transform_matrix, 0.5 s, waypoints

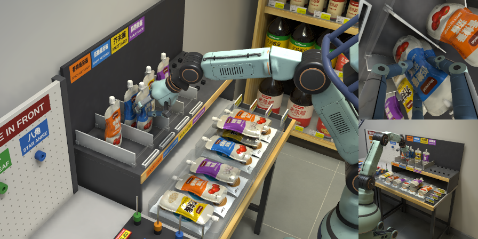R 674 123 275, 61 6 -79, 79 8 61, 38, tips 0 -20 145, 26 12 147, -29 14 147. Base. Camera 8 1260 1214, 34 -72 -60, -89 -46 4
matrix: -0.096 0.786 0.611 0.674 0.995 0.079 0.055 0.123 -0.005 0.613 -0.790 0.275; gripper: 0.038; thumb: 0.000 -0.020 0.145; index: 0.026 0.012 0.147; middle: -0.029 0.014 0.147
base: 0.000 0.000 0.000

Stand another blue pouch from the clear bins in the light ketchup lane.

matrix: -0.094 0.785 0.613 0.673 0.996 0.076 0.055 0.123 -0.003 0.615 -0.788 0.259; gripper: 0.031; thumb: 0.000 -0.024 0.146; index: 0.022 0.013 0.145; middle: -0.023 0.014 0.145
